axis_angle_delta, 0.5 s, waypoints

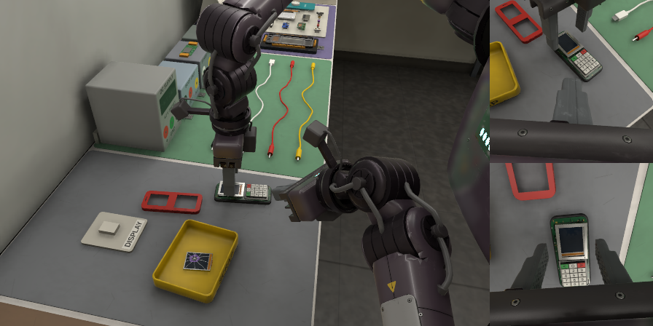R 415 -266 43, 0 0 -100, -4 -100 0, 53. L 325 -187 86, 53 -55 -64, -72 -69 0, 0. Base. Camera 376 280 544, 2 -76 -65, -100 -4 1

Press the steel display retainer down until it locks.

right position: -0.1 -0.1 -1.9; rotation: 0.05 0.07 -1.00 1.0; gripper: 4.5
left position: 0.0 0.0 0.0; gripper: 0.0
base: 0.0 0.0 0.0
